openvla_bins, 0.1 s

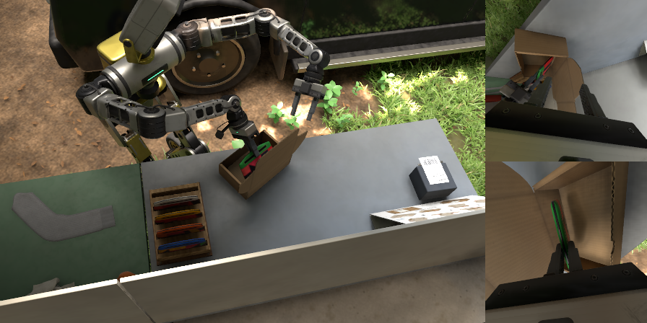R 44 -31 1480, 42 80 42, -54 -15 83, 9. L 213 -169 1470, -29 94 16, 81 33 -49, 55. Base. Camera 2146, 5 -50 -87

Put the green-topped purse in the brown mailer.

130 134 135 125 130 127 0 128 128 128 128 128 128 128 128 128 128
